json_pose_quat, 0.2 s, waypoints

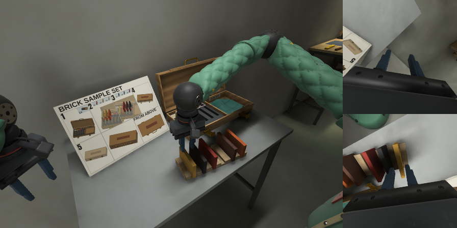R 559 116 126, 1 0 -100, 29 96 0, 29. L 650 533 213, 0 0 -100, -46 89 0, 48. Camera 242 434 577, 65 -52 -56, -65 -76 -5
{"right": {"position": [0.559, 0.116, 0.126], "rotation": [0.003, 0.146, 0.989, -0.001], "gripper": 0.029}, "left": {"position": [0.650, 0.533, 0.213], "rotation": [0.001, 0.238, -0.971, 0.001], "gripper": 0.048}}

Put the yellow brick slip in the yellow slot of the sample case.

{"right": {"position": [0.558, 0.116, 0.117], "rotation": [0.001, 0.145, 0.989, 0.000]}, "left": {"position": [0.651, 0.532, 0.213]}}
